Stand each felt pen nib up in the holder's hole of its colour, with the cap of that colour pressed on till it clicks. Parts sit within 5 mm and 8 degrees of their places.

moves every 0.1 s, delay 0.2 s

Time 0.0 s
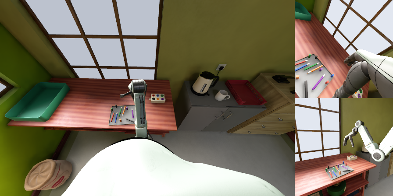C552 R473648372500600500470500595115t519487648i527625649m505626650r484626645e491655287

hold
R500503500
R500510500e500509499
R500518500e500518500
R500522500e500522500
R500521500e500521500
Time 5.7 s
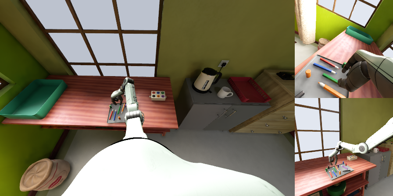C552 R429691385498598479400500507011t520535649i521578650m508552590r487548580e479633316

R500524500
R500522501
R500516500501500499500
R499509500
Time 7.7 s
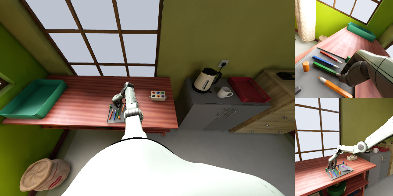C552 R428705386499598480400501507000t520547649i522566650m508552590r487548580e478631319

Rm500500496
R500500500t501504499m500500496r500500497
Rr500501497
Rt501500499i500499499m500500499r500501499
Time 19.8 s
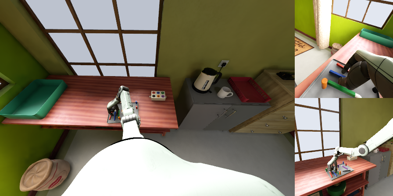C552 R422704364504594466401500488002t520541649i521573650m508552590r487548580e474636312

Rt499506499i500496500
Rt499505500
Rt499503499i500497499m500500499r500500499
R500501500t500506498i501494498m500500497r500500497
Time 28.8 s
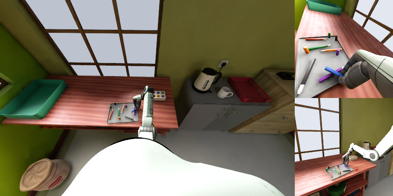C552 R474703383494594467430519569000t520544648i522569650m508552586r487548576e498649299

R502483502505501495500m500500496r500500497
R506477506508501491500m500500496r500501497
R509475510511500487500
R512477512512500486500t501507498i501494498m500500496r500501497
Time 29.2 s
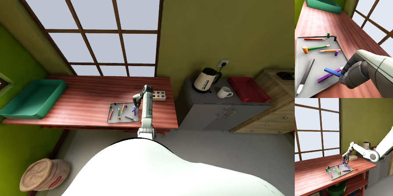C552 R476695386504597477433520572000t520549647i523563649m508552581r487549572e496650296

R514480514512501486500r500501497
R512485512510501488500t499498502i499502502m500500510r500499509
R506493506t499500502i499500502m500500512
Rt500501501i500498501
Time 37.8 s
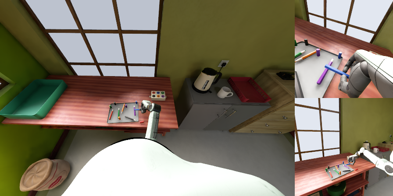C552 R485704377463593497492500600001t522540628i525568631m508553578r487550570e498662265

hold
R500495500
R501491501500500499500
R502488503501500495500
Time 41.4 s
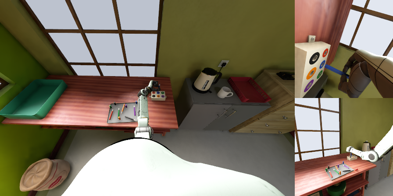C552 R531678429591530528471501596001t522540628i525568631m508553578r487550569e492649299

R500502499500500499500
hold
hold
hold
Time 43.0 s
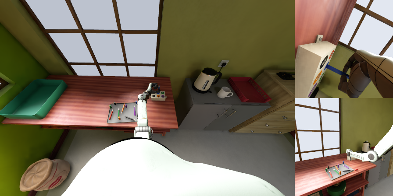C552 R531682429593520530470494595001t522540628i525568631m508553578r487550569e492649299

R500506500
R500512500
R500514500
R500513500
R500510500
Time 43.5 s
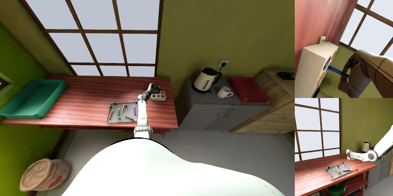C552 R531686429593520530470494595001t522540628i525568631m508553578r487550569e492648300

R500508500t501503499i500497498
R500506499t500501500i500499500
R500503499t500499500i500501500
hold
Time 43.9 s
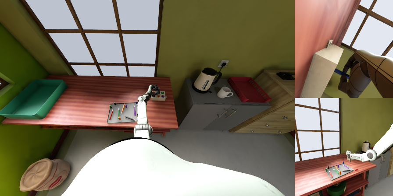C552 R531690429593519530470494595001t522540629i524568631m508553578r487550569e492647302

Rt500499500i500501500
Rt500499500i500501500
Rt500496500i500503500
Rt500494500i499508500m500500503r500499503
Rt500494500i499509499m500499507r500499506
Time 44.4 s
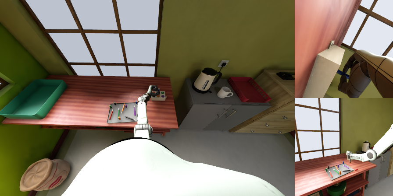C552 R531690428593520530470494595004t522538629i525570631m508553578r487550569e492647301

Rt500497500m500499508r500499507
R497499498t501500500m500500507r500499506
R488495495499499500500t500501500r500499504
R478491491498497501500t500501500m500500503r500500503
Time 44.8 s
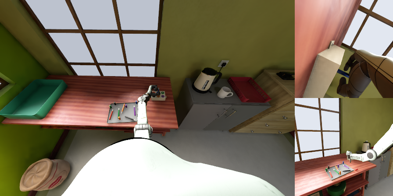C552 R530690428593520530470494595013t522533629i524579630m508552587r487549577e491647301

R473491488497494504500r500500502
R470493486495491505500m500500501
R470494485494489505500
R471496485493489506500
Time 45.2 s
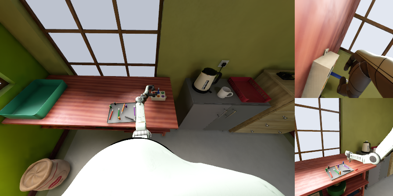C552 R517687423588527539460498592013t522534629i524579630m508552589r487548580e490653290

R470497485493489506500
R469497484493488506500
R468498483493488506500
R467499482492488507500t500503500i500497500
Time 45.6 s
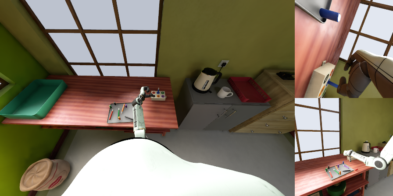C552 R503686416577540550444503583013t522534629i524579630m508552590r487548580e490658279

R464501481491487508500t500502500i500499500
R462501481491486508500t500503499i500497499m500500497r500500497
R462502480491486508500t500501500i500498500m499500500r499500500
R463503480491485508500t500500499i500499500r500500501
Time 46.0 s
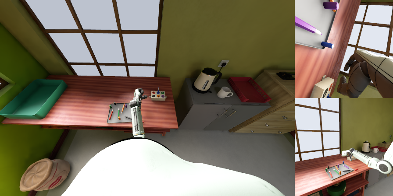C552 R486686408560554559428506569009t522536628i524577630m508552588r487548578e490660272

R463504480491485508500t500502499i500497499m500500498r500500498
R463504481490486508500t500501500i500500501m500500501r500500501
R463506481490486508500i500499500m501500500r501500500
R463507482490486509500t500499501i500501501m500500502r500500502
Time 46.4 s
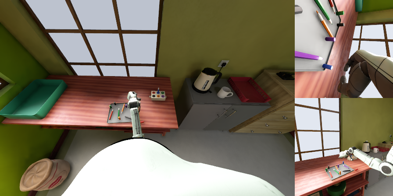C552 R470688400542566562415505553007t522538628i524575630m508552587r486548578e489661269

R463508481490486509500
R464509482490485508500
R464512482490485508500
R468513484491487508500
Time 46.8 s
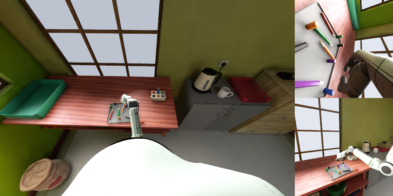C552 R452692392520578559405500532008t522537629i524576631m508552589r486548580e489661270

R476513488493490506500
R485512493494493504500
R493510496496495503500
R498507498
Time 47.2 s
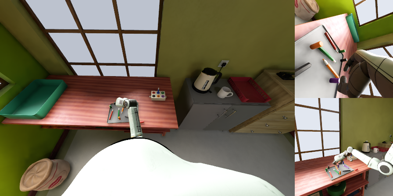C552 R440698386503586552401493516008t522537629i524576631m508552589r486548580e488660272

R499503500499499501500
R500502500
hold
hold
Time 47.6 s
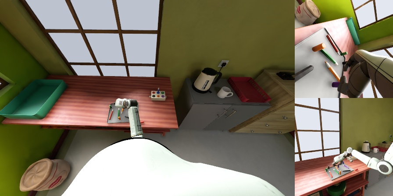C552 R439699385501586551401492514008t522537629i524576631m508552589r486548580e488660273

hold
R499506500
R499512500499500500500
R499515500
R500514501
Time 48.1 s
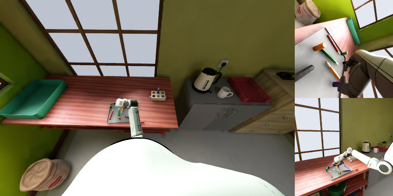C552 R439702385501586550401493514008t522537629i524576631m508552589r486548580e488660273

R500514500
R500511500t500502500i500498500
R500508499t500505500i500495500
R500505500
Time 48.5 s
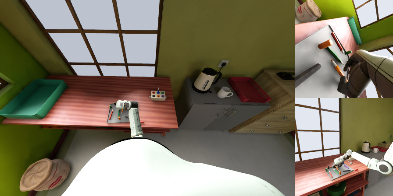C552 R439707386501587550401493514008t522537629i524576631m508552589r486548580e488660273

Ri501495500
Rt500502500i500495500
Ri500495500
Rt500498500i500499500
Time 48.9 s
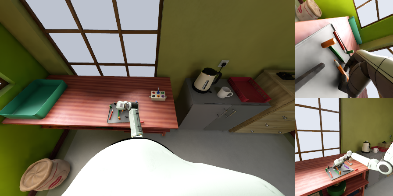C552 R439709386501586550401492514000t522542629i524570631m508552589r486548580e488660273

Rt501501499i501498499m500500499r500500499
Rt501502498i501497498m500500496r500500496
hold
Rt500504499i500496499m500500496r500500496
Rm500500496r500500497
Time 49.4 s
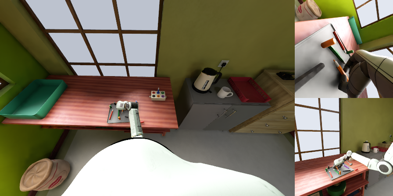C552 R439709386501586550401492514001t522541628i525569630m508552586r486548577e488660273

Rm500500496r500500497
Rm500500496r500501497
R500500500
R500497500m500501497r500501497
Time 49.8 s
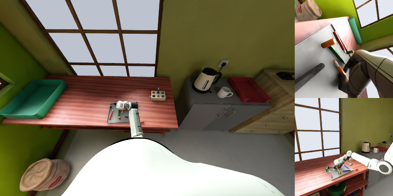C552 R439709386501586550401492514000t522541629i524569631m508552581r486549573e488660273

R500494500t501503499i501497498r500501498
R501491500t500502499i500498499m500501500r500501499
R501491500m500500502r500500501
R500492500t500502499r500500502
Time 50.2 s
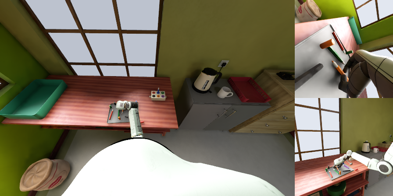C552 R439706386501587550401492514000t522543628i525567630m508553579r486550570e488660273

R499494500i500498500m500500502
Rm500500502r500500502
R500499500t500502501m500500509r500498508
Rt500504501i500497500
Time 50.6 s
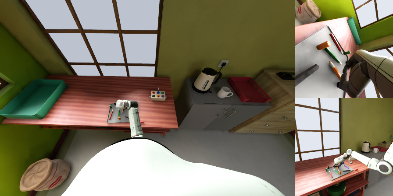C552 R439704385501587550401493514000t522544627i525566630m508553581r486550572e488660273

Rm500500506
Rt500500501i500503500
R500499499499500500500t500495500i499507500
R500499497497499500500t500491500i499510500
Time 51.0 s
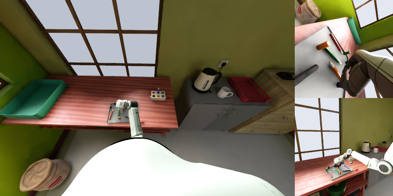C552 R439704386501587550401493514000t522547629i525565631m508553589r486548580e488660273

R501498495494499501500t500490500i499510500
R501498493491499501500i499507500
R501500492489498501500t500496500
R501502491488498501500
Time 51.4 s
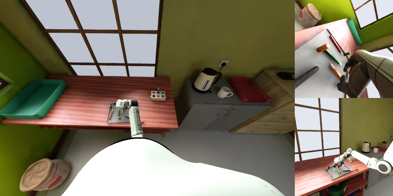C552 R439703383499590543401493514009t522537629i524576630m508553589r486548580e488659275

R500504492489498500500
R500506493490498500500
R501505495493499501500
R501503497496500501500
